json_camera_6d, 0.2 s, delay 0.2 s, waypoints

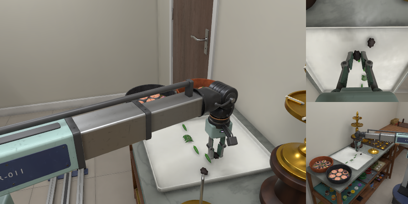R 217 177 872, 4 87 49, -97 15 -20, 22. Base. Camera 647, -3 -87 -48
{"arm": {"position": [0.217, 0.177, 0.872], "rotation": [0.245, 0.463, -0.852, -0.969, 0.150, -0.197], "gripper": 0.022}, "base": [0.000, 0.000, 0.000]}

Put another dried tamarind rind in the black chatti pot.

{"arm": {"position": [0.179, 0.109, 0.957], "rotation": [0.519, 0.398, -0.757, -0.854, 0.279, -0.439], "gripper": 0.020}, "base": [0.000, 0.000, 0.000]}
